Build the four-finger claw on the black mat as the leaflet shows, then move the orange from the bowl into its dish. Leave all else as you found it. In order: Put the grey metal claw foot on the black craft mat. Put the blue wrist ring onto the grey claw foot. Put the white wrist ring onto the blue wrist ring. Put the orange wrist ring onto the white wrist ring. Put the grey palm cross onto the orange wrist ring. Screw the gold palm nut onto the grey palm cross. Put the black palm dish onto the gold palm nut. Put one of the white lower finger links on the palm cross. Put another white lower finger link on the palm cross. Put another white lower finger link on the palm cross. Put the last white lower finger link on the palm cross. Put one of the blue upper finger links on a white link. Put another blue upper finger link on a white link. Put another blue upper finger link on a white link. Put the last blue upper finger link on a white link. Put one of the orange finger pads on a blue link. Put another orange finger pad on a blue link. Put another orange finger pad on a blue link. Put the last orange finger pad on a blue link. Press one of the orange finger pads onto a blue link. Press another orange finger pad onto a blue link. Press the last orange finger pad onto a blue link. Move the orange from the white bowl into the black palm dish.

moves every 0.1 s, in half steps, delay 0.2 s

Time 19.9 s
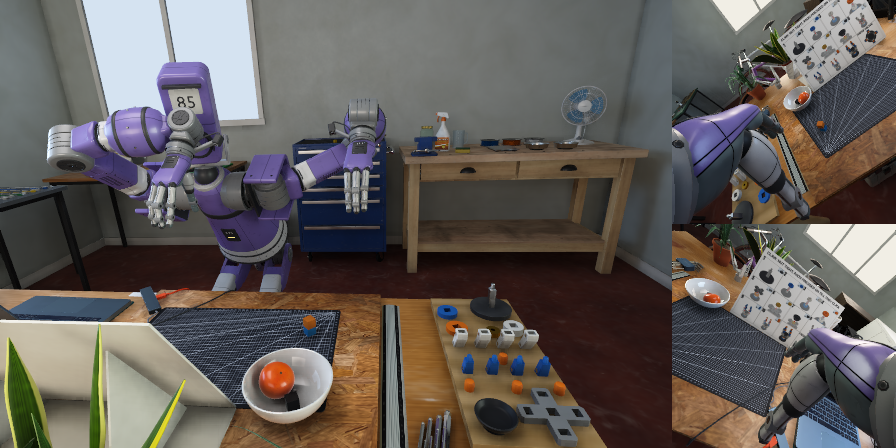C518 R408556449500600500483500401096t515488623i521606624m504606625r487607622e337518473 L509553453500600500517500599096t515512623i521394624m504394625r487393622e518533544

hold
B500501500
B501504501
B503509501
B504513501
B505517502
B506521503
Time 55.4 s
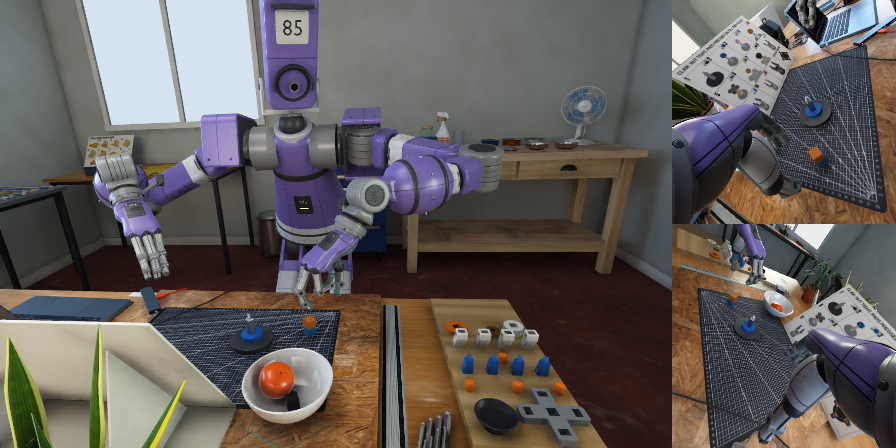C518 R398576427500600500563500422096t515488623i521606624m504606625r487607622e354561504 L496590408500600502579499562053t515487625i524420625m507418626r490460565e584535456

L606504499499450497500
L606506501498450499500
L605508503498452499500
L605510503501450498500
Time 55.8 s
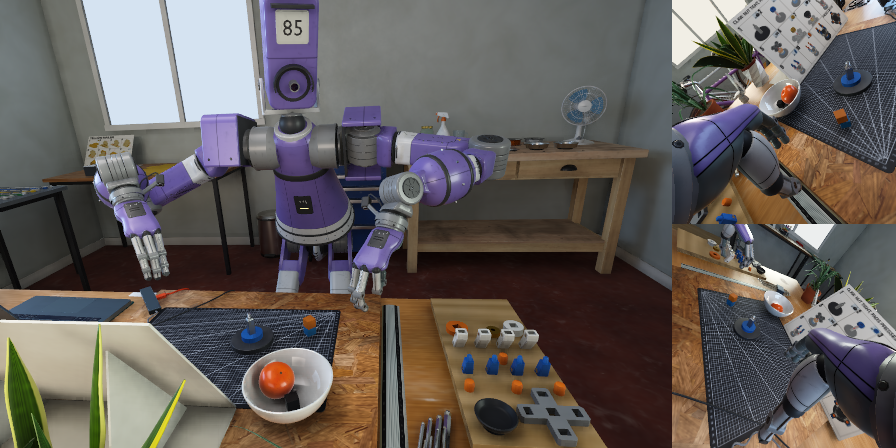C518 R398576427500600500563500422096t515488623i521606624m504606625r487607622e354561504 L519590408500600502550499587053t515487625i524420625m507418626r490460565e593531473

L608512500501450498500
L606512499498450499500
L606514501498450499500
L603516502501452498500
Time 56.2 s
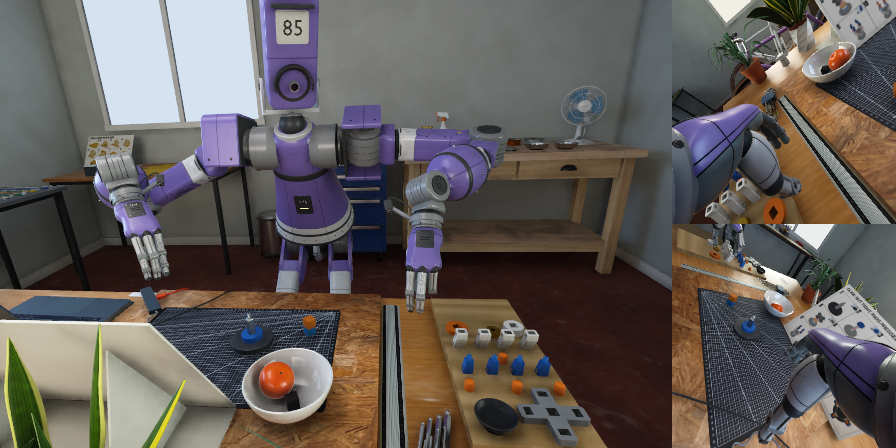C518 R398576427500600500563500422096t515488623i521606624m504606625r487607622e354561504 L543593408500600501514499599053t515487625i524420625m507418626r490460565e597527487

Re501500498 L603518502501450498500e503496529
L606520501499450497500
L604520500498452499500
L591522502500456500500
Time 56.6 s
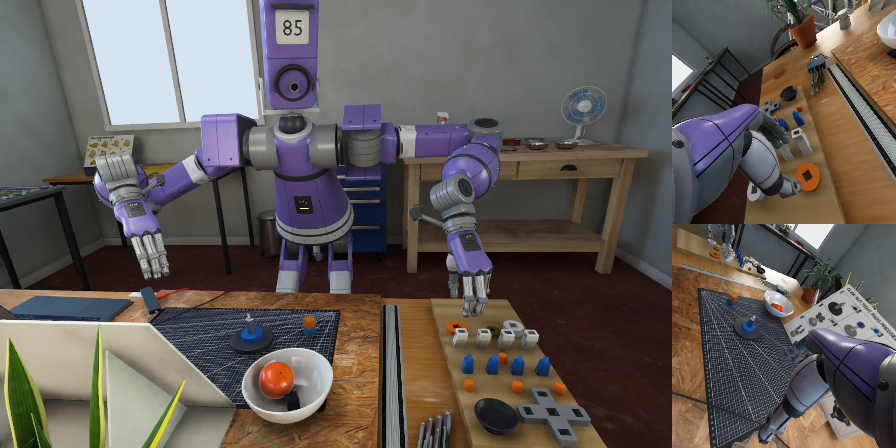C518 R398576427499600500563501422096t515488623i521606624m504606625r487607622e354561504 L565596407500600501476499597053t515487625i524420625m507418626r490460565e598525493

L576518501499464497500
L555512499499474497500
L534508500500484500500
L516504499500492500500
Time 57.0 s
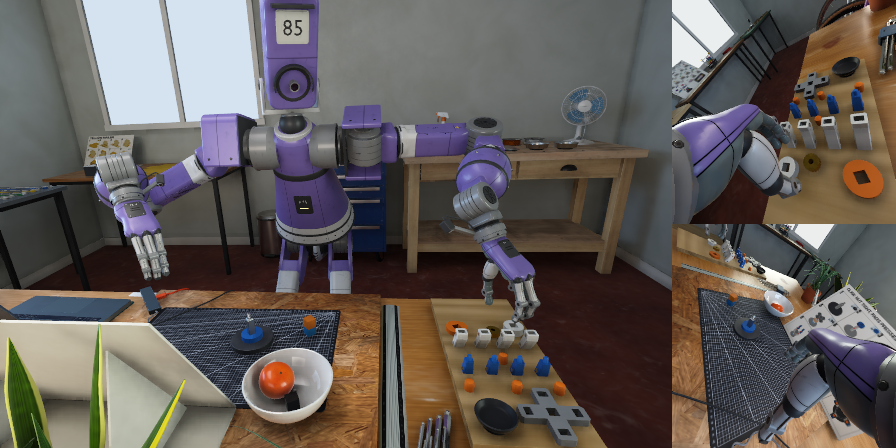C518 R398576427499600500563501422096t515488623i521606624m504606625r487607622e354561504 L584601407500600500448500585053t515487625i524420625m507418626r490460565e598524494

hold
hold
hold
hold
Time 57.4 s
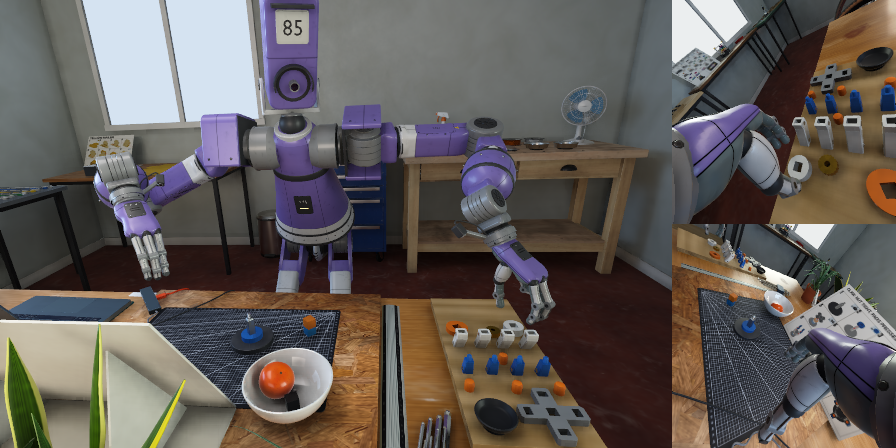C518 R398576427499600500563501422096t515488623i521606624m504606625r487607622e354561504 L588601407500600500443500582053t515487625i524420625m507418626r490460565e598525494

L500506500t500499500m500501500
L499512502
L497522501
L498530499
L500534500
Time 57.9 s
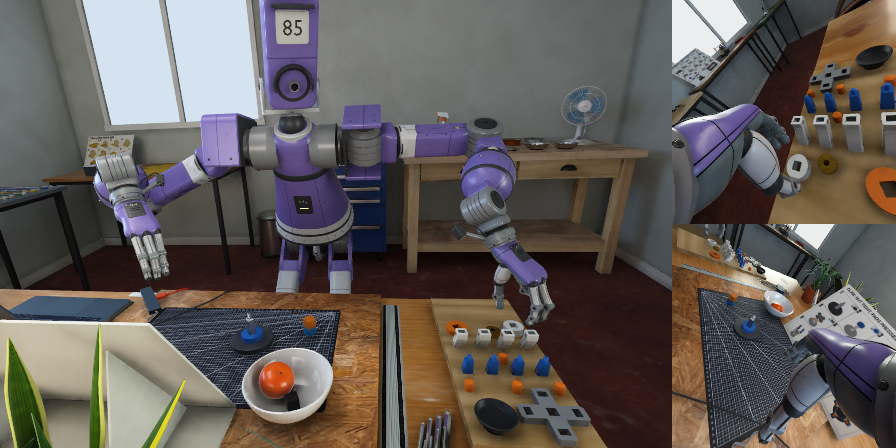C518 R398576427499600500563501422096t515488623i521606624m504606625r487607622e354561504 L587603407500600500443500582052t515487625i524420625m507419626r490460565e598525493

L500530500
L500518500
L500512500
L500506500
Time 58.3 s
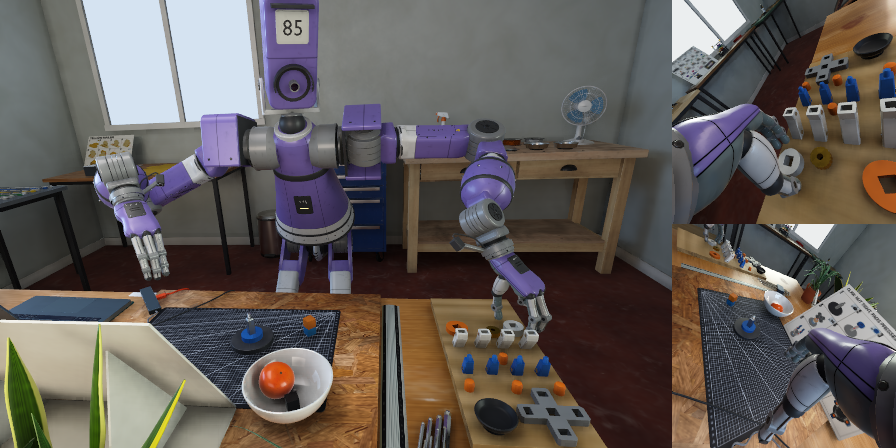C518 R398576427499600500563501422096t515488623i521606624m504606625r487607622e354561504 L587610407500600500443500582052t515487625i524420625m507419626r490460565e598526490

hold
hold
Lt500497500i500503500m500504500
Lt500495500i500505500m500506500
Li500505500
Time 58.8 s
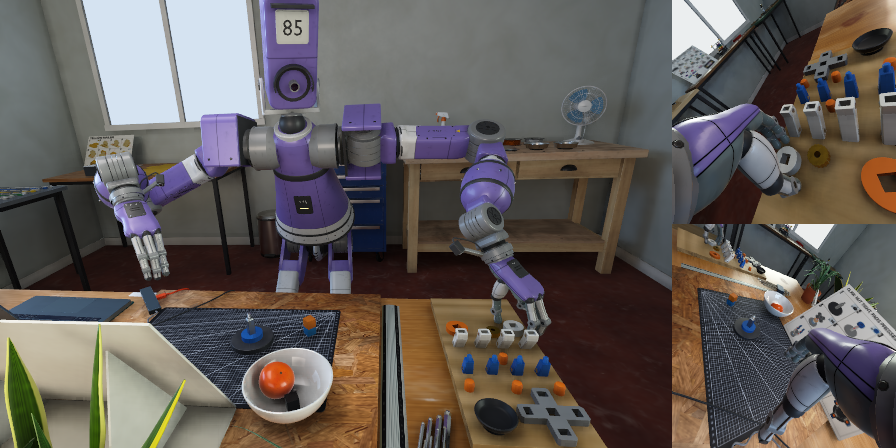C518 R398576427499600500563501422096t515488623i521606624m504606625r487607622e354561504 L587611407500600500443500582052t515487625i524420625m507419626r490460565e597527490

Lt500496500i500505500m500506500
Lt500496500i500505500m500506500
Lt500496500i500505500m500506500
Lt500496500i500505500m500506500
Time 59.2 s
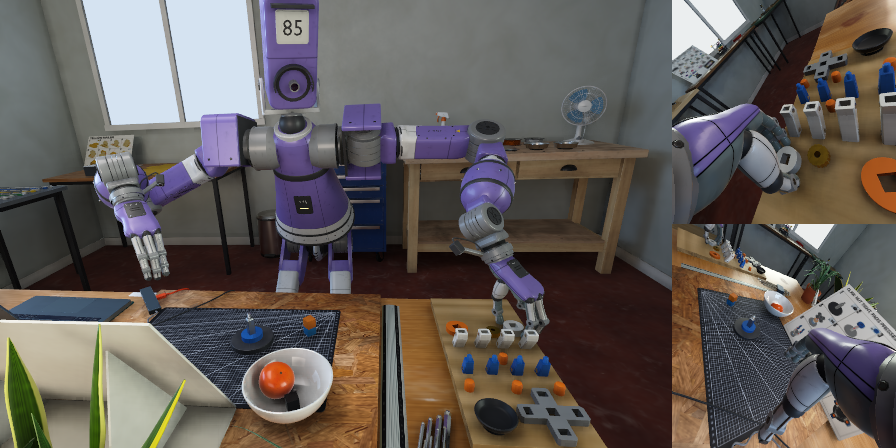C518 R398576427499600500563501422096t515488623i521606624m504606625r487607622e354561504 L587611407500600500443500582040t515481625i524426625m507427626r490460565e597527490

Lt500495500i500505500m500506500
Lt500500499i500506500m500501499
Lt500496499i499501499m500503498
Lt501491498i499502499m499504498r500500499
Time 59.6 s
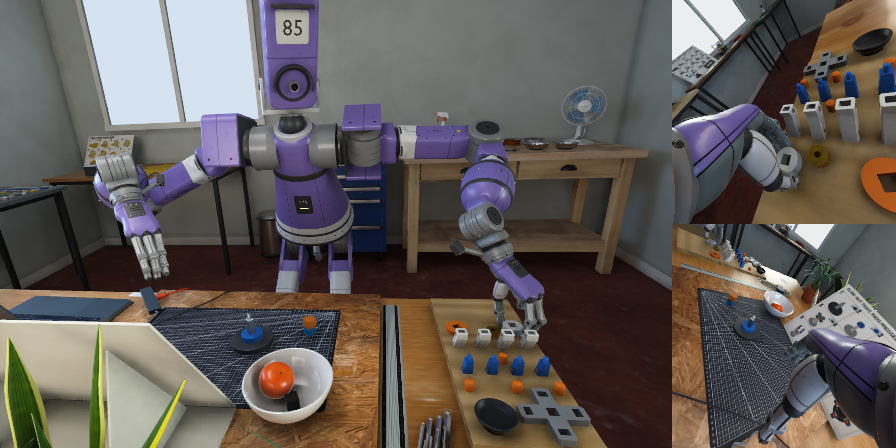C518 R398576427499600500563501422096t515488623i521606624m504606625r487607622e354561504 L587611407500600500443500582033t515479625i524431626m507432626r490460565e597527490

Lt501486498i499503499m499506499r500500497
Lt501489498m500505499
L500496500r500500497
L500488500t500491499r500500497
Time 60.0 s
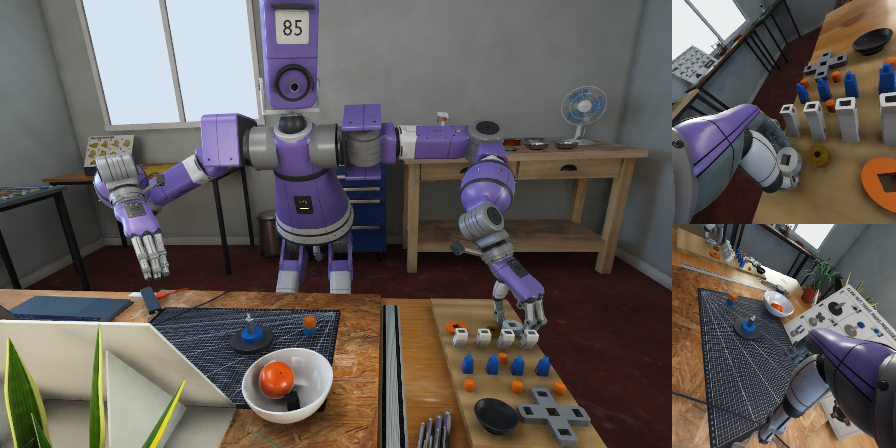C518 R398576427499600500563501422096t515488623i521606624m504606625r487607622e354561504 L587611407500600500443500582032t515479624i524431625m506432626r490460564e597527490

L494478499500502500500m500506498
L486468497500504500500r500499497
L469458495500506500500t500490498r500499497
L453454491501508498500
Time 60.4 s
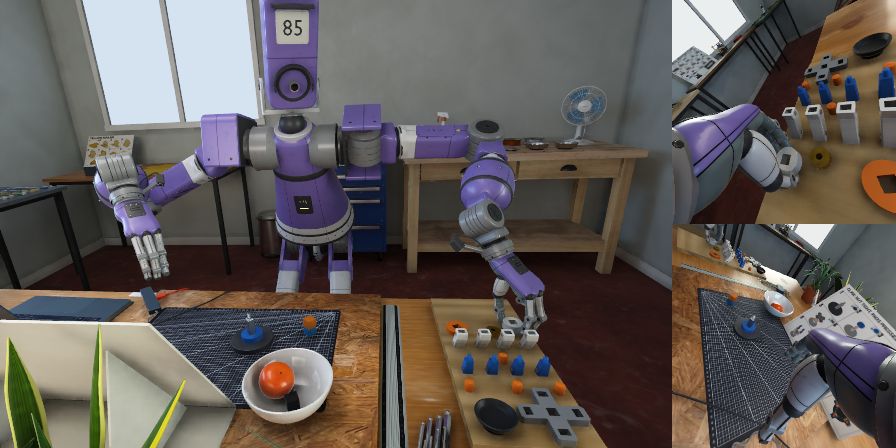C518 R398576427499600500563501422096t515488623i521606624m504606625r487607622e354561504 L586607407500600500444500583032t515478625i524431625m507432626r490460560e598526492

L430456486500512500500t500489498r500499498
L415462485500516500500i499505499r500499498
L407470488500518500500
L403476488500518500500r500499499
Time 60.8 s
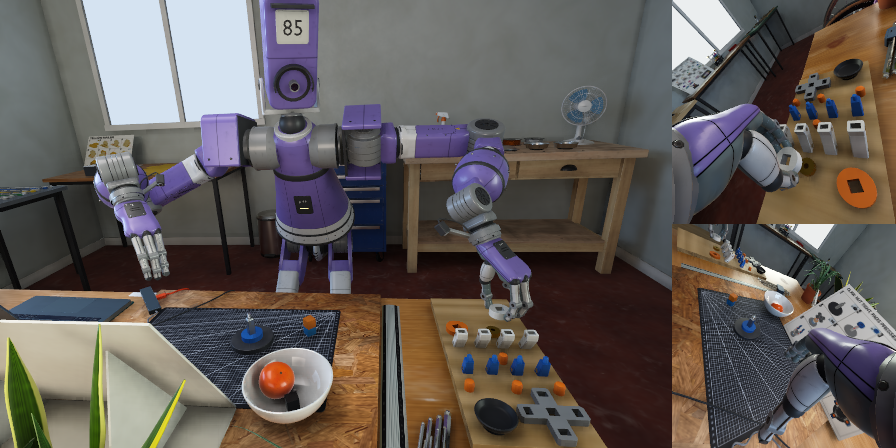C518 R398576427499600500563501422096t515488623i521606624m504606625r487607622e354561504 L574598405500600500451500587031t515478625i524431625m507432626r490458557e597526489

L402480489502518501500
L399484490502520501500t500488498m500507498
L401488491500520500500i500506499e483514437
L401490491500518500500
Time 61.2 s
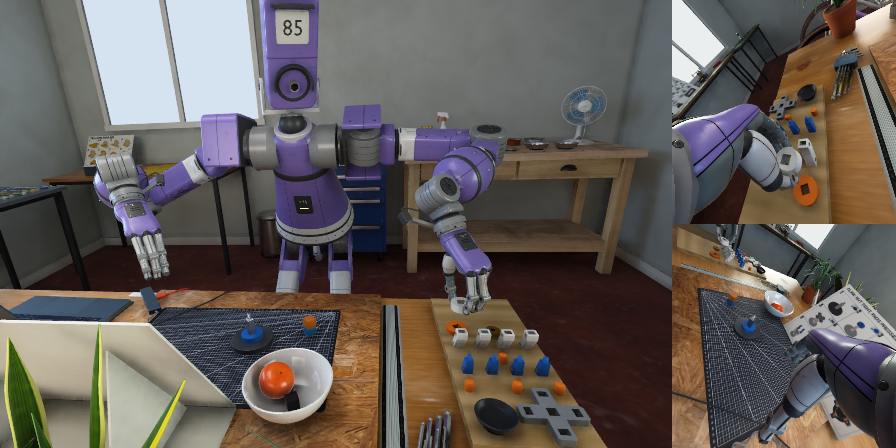C518 R398576427499600500563501422096t515488623i521606624m504606625r487607622e354561504 L552592403500600500463500593031t515478625i523431625m507432626r490457556e595530478

L402490494500518500500
L400494497501520503500
L400494497501520503500
L399496499500520500500
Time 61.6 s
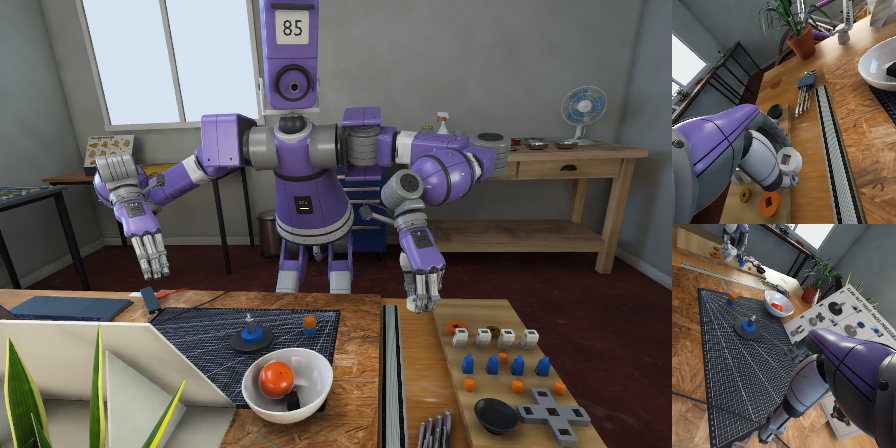C518 R398576427499600500563501422096t515488623i521606624m504606625r487607622e354561504 L530590402501600500477500597031t515478625i524432626m507432626r490457556e589533463

L396496500500520500500e447512425
L398496501500518500500e443508427
L402498503500518500500e436514433
L401498505499520502500e435514439
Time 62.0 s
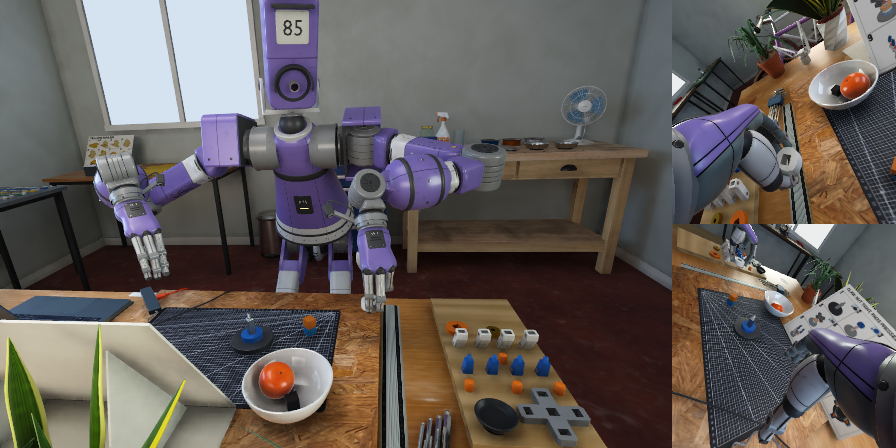C518 R398576427499600500563501422096t515488623i521606624m504606625r487607622e354560504 L508589402500600500492500600031t515478625i524432626m507432626r490457556e577537447

L400500506499520502500e429512442
L401502507500518500500e422512446
L401502509500518500500e419512451
L400504511499520502500e420510458
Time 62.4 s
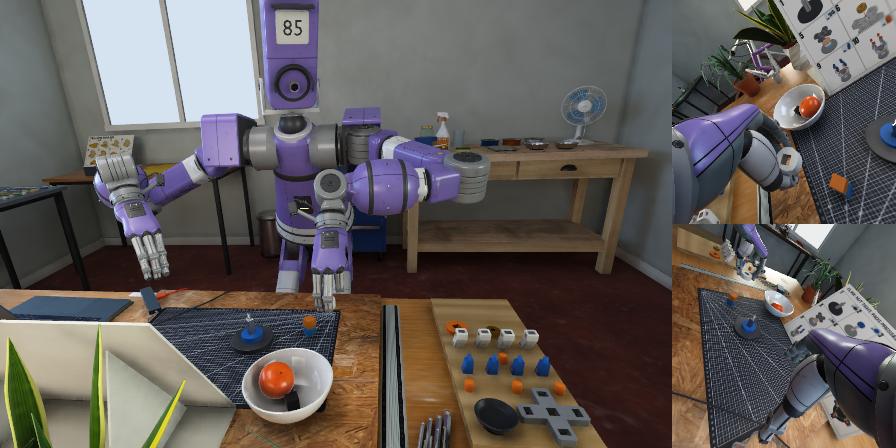C518 R398576427499600500563501422096t515488623i521606624m504606625r487607622e354561504 L486589404500600500507500600031t515478625i524432626m507432626r490457556e561540434

L399506513501520503500
L408506513502518501500
L421508513500514500500
L436510510499512502500
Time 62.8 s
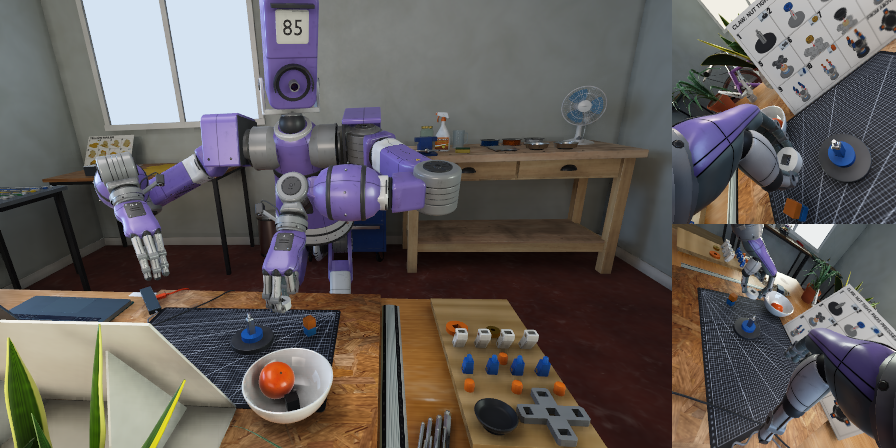C518 R398576427499600500563501422096t515488623i521606624m504606625r487607622e354561504 L464590406500600501521499598031t515478625i524432626m507432626r490457556e543542426

L461510506499508502500e468502492
L479508505
L490504502499502502500
hold
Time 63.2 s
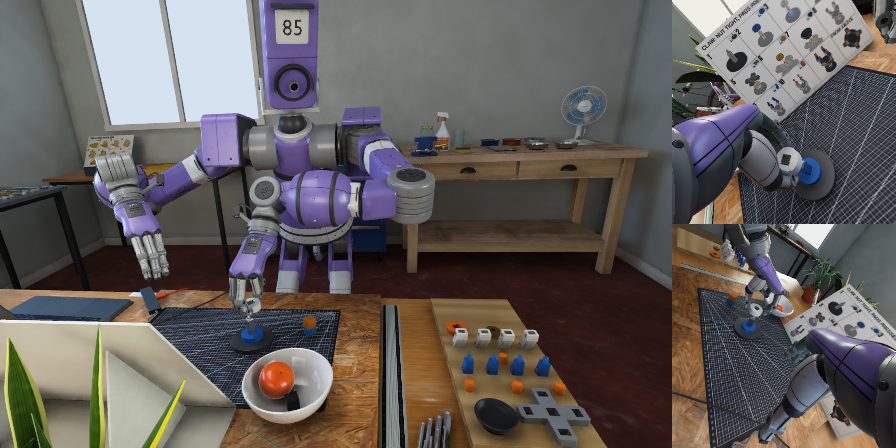C518 R398576427499600500563501422096t515488623i521606624m504606625r487607622e354561504 L452592408500600500528500596031t515478625i524432626m507432626r490457556e535543424

hold
hold
hold
L503504499
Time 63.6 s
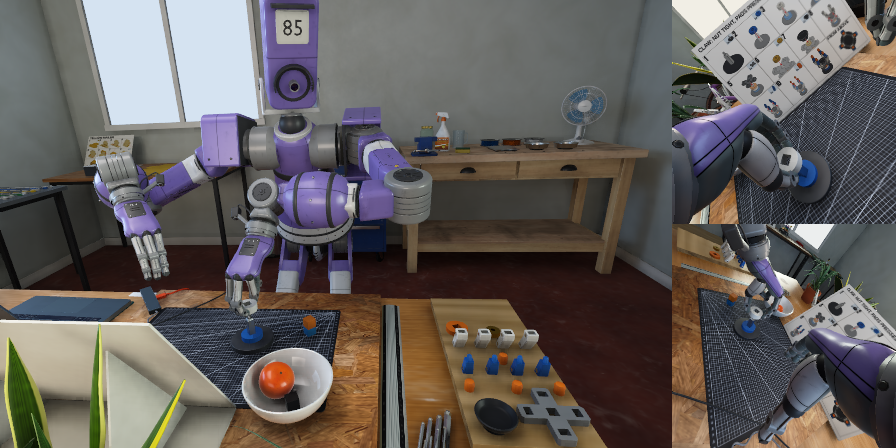C518 R398576427499600500563501422096t515488623i521606624m504606625r487607622e354561504 L451593409499600500529500596031t515478625i524432626m507432626r490457556e535544424

L504510497
L504514497500502500500
L502520496
L501526498
L500532500
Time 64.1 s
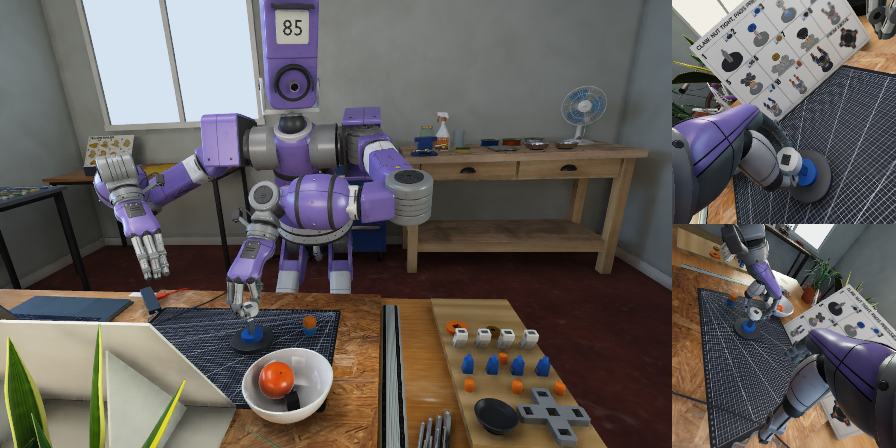C518 R398576427499600500563501422096t515488623i521606624m504606625r487607622e354561504 L452595408499600500530500595031t515478625i524432626m507432626r490457556e535545425

L500534500
L500536500
L500530500
L502520501
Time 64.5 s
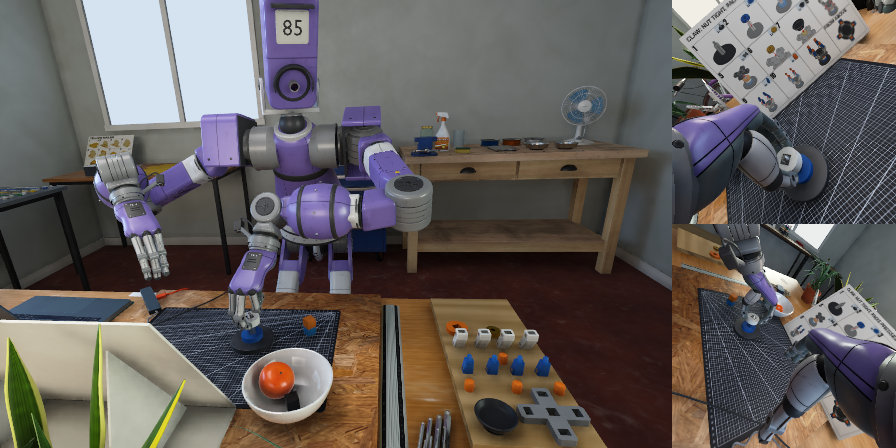C518 R398576427499600500563501422096t515488623i521606624m504606625r487607622e354561504 L452601408499600500530500595031t515478625i524432626m507432626r490457556e535549426

L502512501
hold
hold
hold
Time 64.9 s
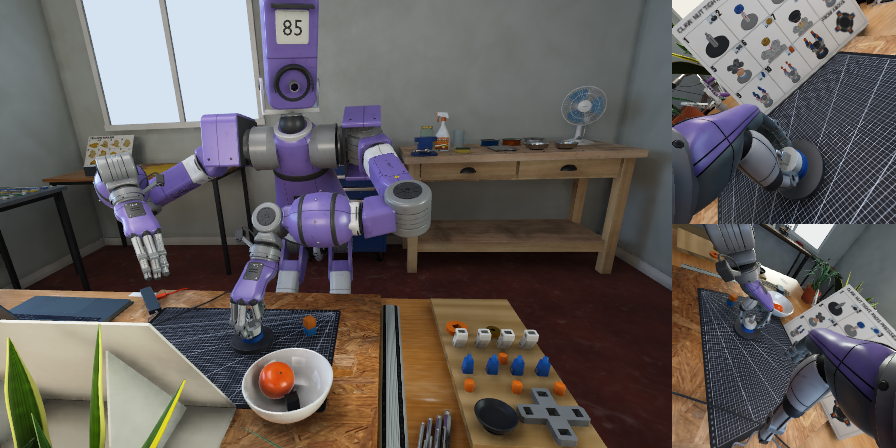C518 R398576427499600500563501422096t515488623i521606624m504606625r487607622e354561504 L452606408499600500530500595031t515478625i524432626m507432626r490457556e535551426

Lt500493499i499503499m500503499
Lt500501500i500501500m500501500
Li500499500m500499500
Lt500502500i500498500m500498500
Lt500502500i500498500m500498500
Lt500503500i500497500m500497500
Lt500507500i500492500m500491500r500501504
Lt500510500i499488500m500487500r500501505
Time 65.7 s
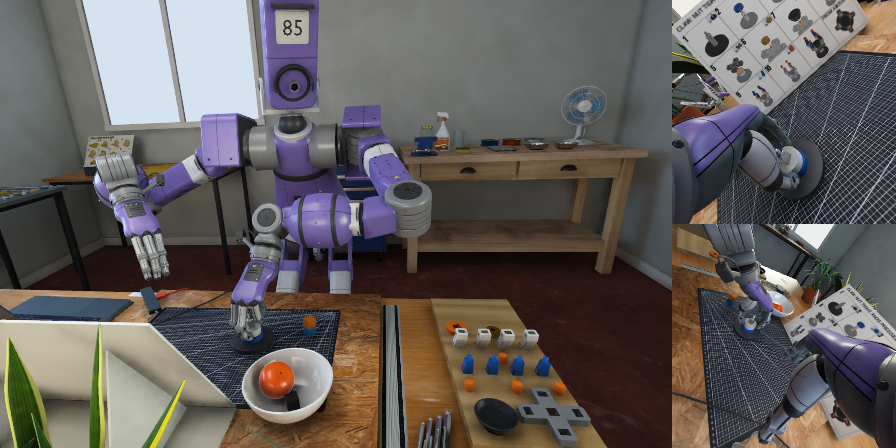C518 R398576427499600500563501422096t515488623i521606624m504606625r487607622e354561504 L452606408499600500530500595036t515481625i525429626m507430626r490457556e536551426

Lt500507499m499489499r500501505
Lr500501505
Lr500501505
Lr500501504
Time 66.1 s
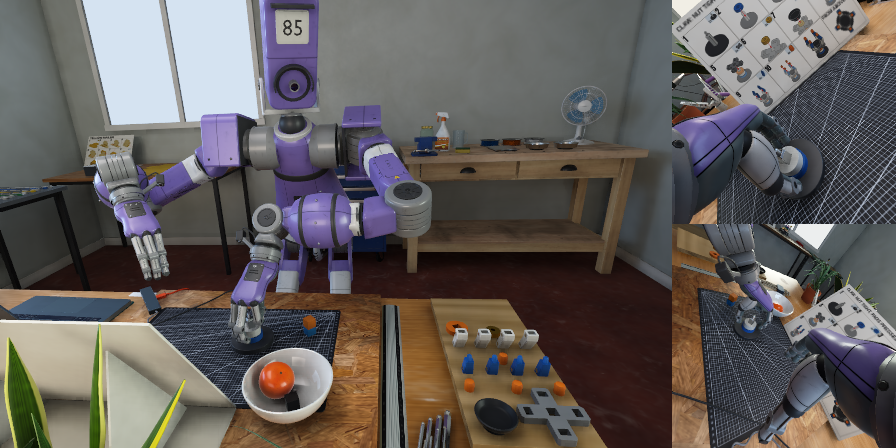C518 R398576427499600500563501422096t515488623i521606624m504606625r487607622e354561504 L452606408499600500530500595057t515490624i524418626m507417626r490458561e536551426

hold
Lt500500501
hold
L500496500e499492497
L500486500t500499500e500486496
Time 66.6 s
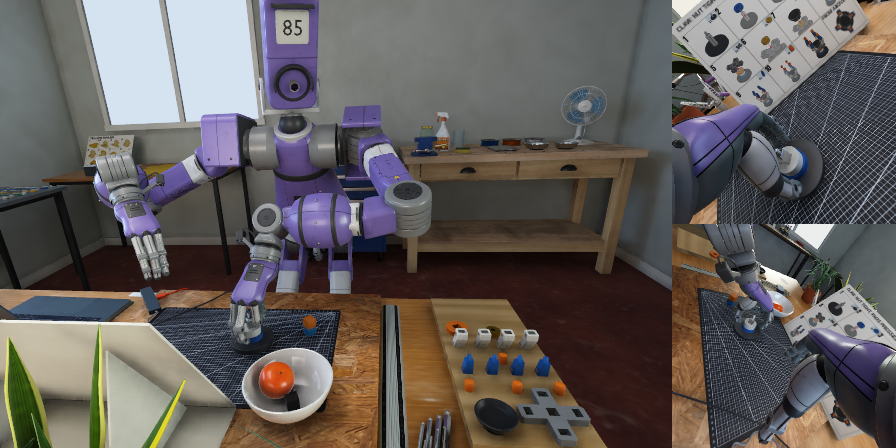C518 R398576427499600500563501422096t515488623i521606624m504606625r487607622e354561504 L452606408499600500530500595059t515490624i524417626m506416625r490460566e536551426

L500474500e503484495
L505462498502498501500e505482496
L515450497500494500500e512474495
L531446493500488500500e522470498
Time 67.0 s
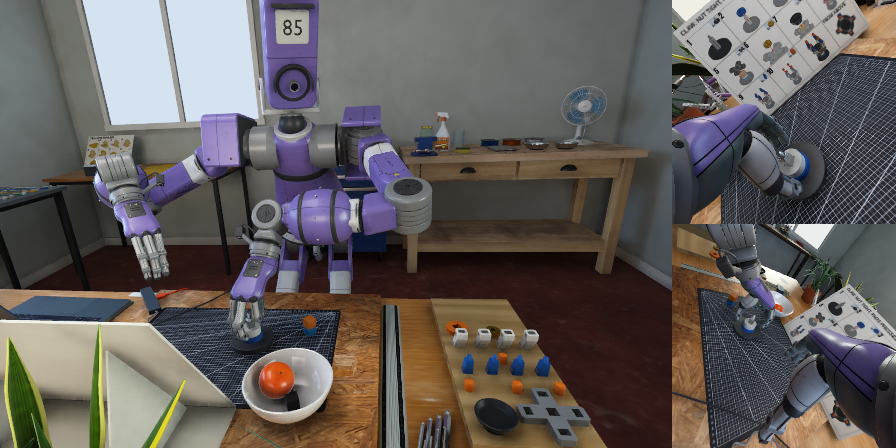C518 R398576427499600500563501422096t515488623i521606624m504606625r487607622e354561504 L452602408499600500530500595058t515490625i524417626m506416625r490460566e536548425

L549456492500482500500e534476504
L572468488500476500500e553482512
L588482487501470498500e561488518
L596490489501466498500e564492524
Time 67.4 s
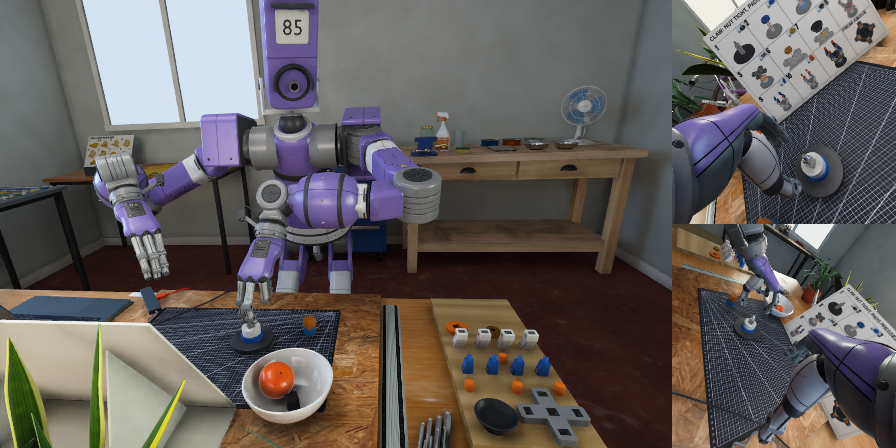C518 R398576427499600500563500422096t515488623i521606624m504606625r487607622e354561504 L461591406499600500519501598058t515489625i524417626m506416625r490460566e544543426

L599494491501464498500e566494530
L599500493501466498500e564496533
L602502495500466500500e567492540
L600502498500466500500
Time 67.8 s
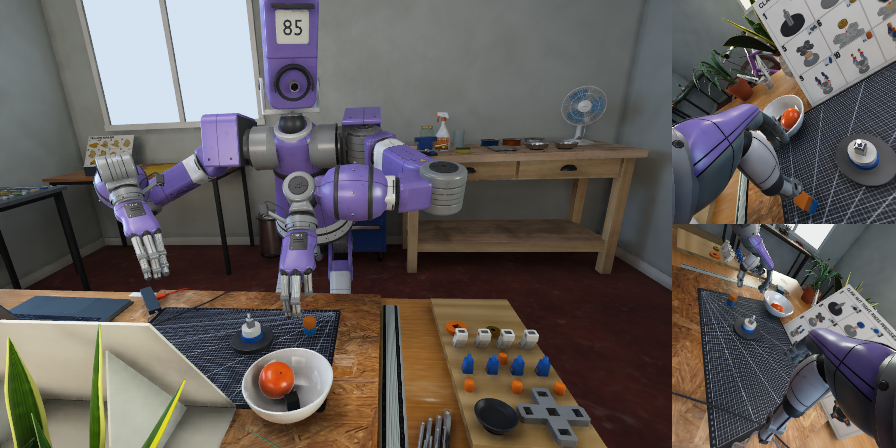C518 R398576427500600500563500422096t515488623i521606624m504606625r487607622e354561504 L482589404499600500493500600058t515489625i524417626m506416625r490460566e559541433

L601504501501466498500
L598508502501466498500
L602508504501466498500
L600510507501468498500e553484555
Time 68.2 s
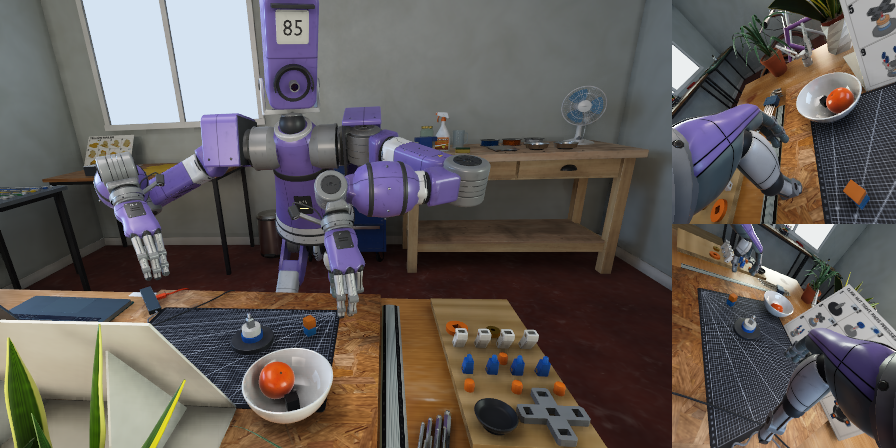C518 R398576427500600500563500422096t515488623i521606624m504606625r487607622e354561504 L504590403499600500468500595058t515489625i524417626m506416625r490460566e573540443

L599512509500468500500
L598512511500466500500
L599514513501466498500
L598516515501468498500
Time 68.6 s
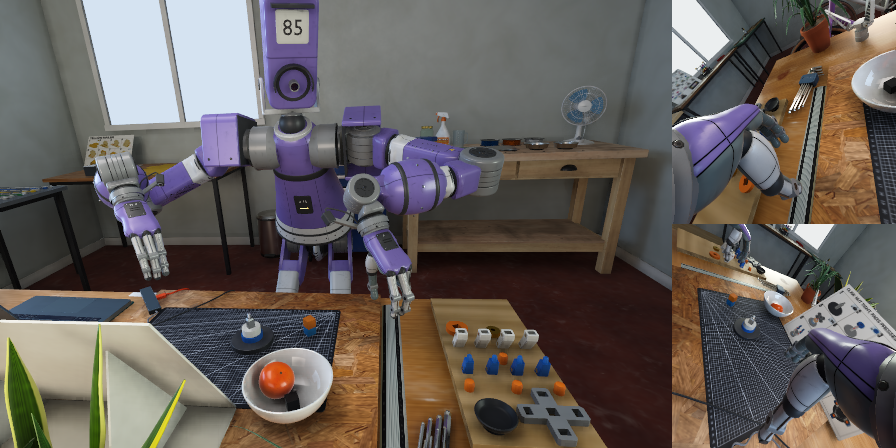C518 R398576427499600500563500422096t515488623i521606624m504606625r487607622e354561504 L526592404499600500445499584058t515489625i524417626m506416625r490460566e584537456

L596518514500470500500
L591520516498472499500
L578522516499476497500
L559520513501480498500
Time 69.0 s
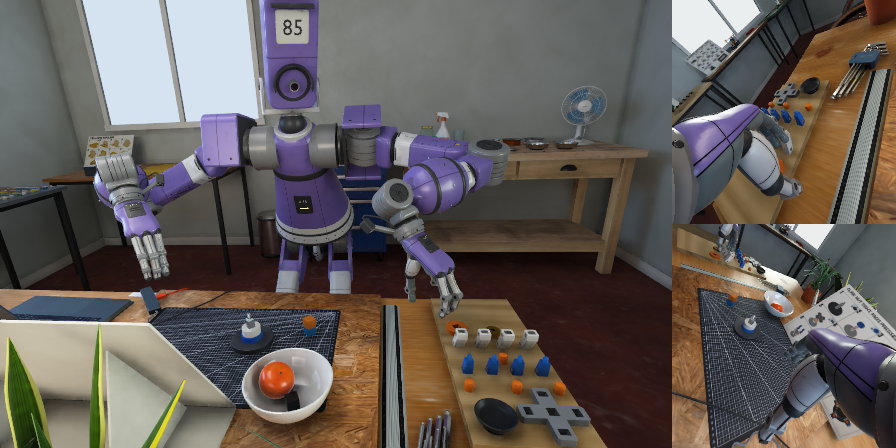C518 R398576427500600500563500422096t515488623i521606624m504606625r487607622e354561504 L547596407499600500427499568058t515489625i524417626m506416625r490460566e591534469

L540516510500486500500
L521510507500494500500
L508504502
hold
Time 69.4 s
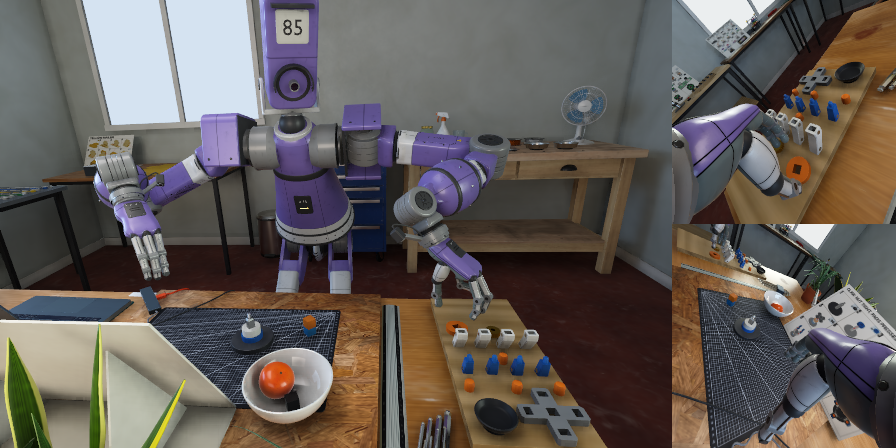C518 R398576427499600500563500422096t515488623i521606624m504606625r487607622e354561504 L559600410499600500419500558058t515489625i524417626m506416625r490460566e594533474

hold
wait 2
L499506502
L497514501
L497526501
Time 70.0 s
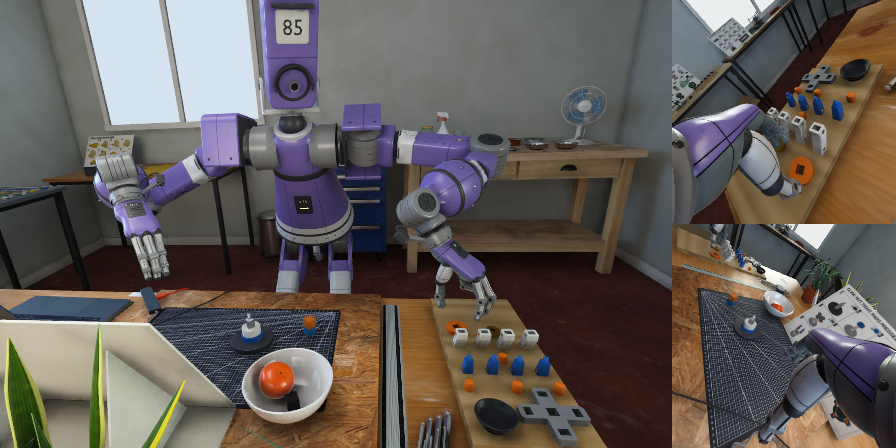C518 R398576427499600500563501422096t515488623i521606624m504606625r487607622e354561504 L560600410500600500419500558058t515489625i524417626m506416625r490460566e594533474

L499534502
L499538502
L500534500
L500524500
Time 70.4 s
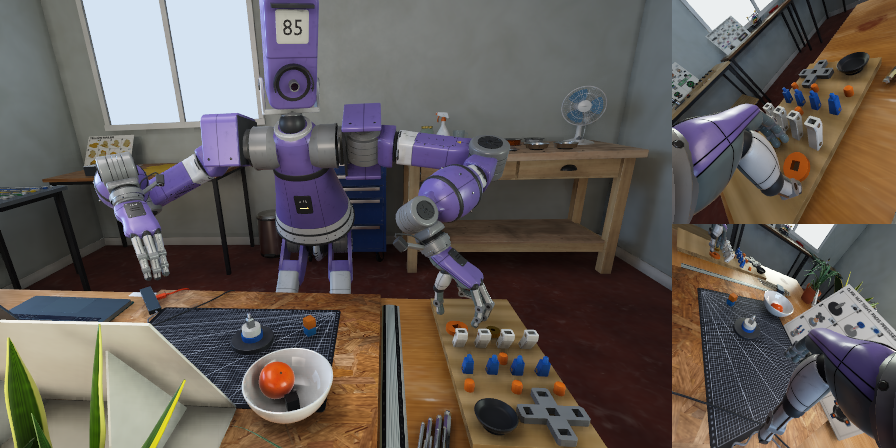C518 R398576427499600500563501422096t515488623i521606624m504606625r487607622e354561504 L559605410500600500419500558058t515489625i524417626m506416625r490460566e593535473

L500514500
hold
hold
Lt500498500i500502500m500503500
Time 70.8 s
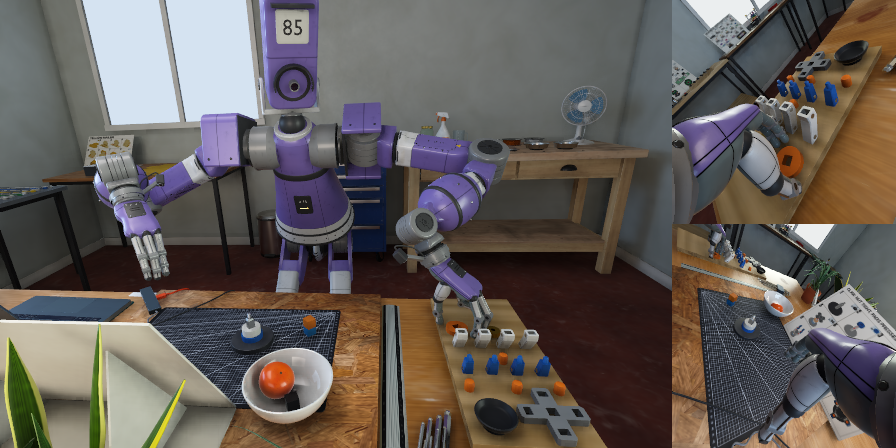C518 R398576427499600500563501422096t515488623i521606624m504606625r487607622e354561504 L559611410500600500419500558058t515489625i524417626m506416625r490460566e592537472

Lt500496500i500505500m500505500
Lt500496500
Lt500496500i500505500m500505500
Lt500496500i500505500m500505500
Lt500496500i500506500m500505500
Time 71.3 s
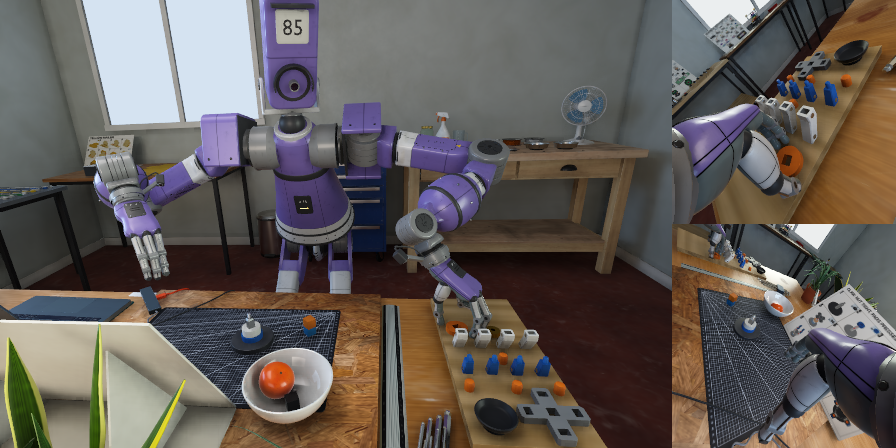C518 R398576427499600500563501422096t515488623i521606624m504606625r487607622e354561504 L559611410500600500419500558051t515487625i524421626m506421625r490460566e592537472

Lt500496500i500506500m500505500
Lt500495500i500506500m500505500
Lt500495500i500506500m500505500
Lt500500499i500502499m500502500
